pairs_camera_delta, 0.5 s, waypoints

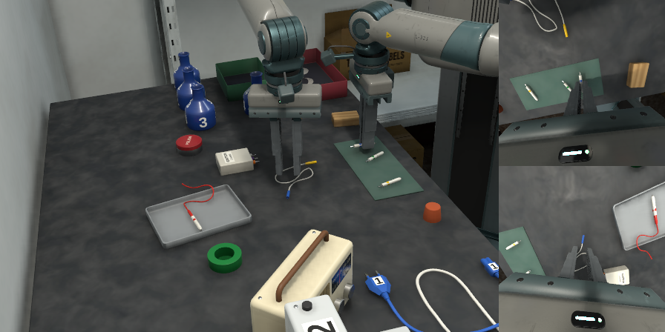R 75 2 1209, 7 85 52, -99 -2 16, 22. L 248 -53 1323, 6 84 54, -16 -52 84, 6. Camera 1488, -7 -85 -52

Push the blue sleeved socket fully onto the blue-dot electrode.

R: position x=+3 y=+39 z=+12 rotation rx=+0.1 ry=+0.9 rz=+0.6 | L: position x=-36 y=-12 z=-53 rotation rx=+30.2 ry=-16.7 rz=+1.9 grip=-6
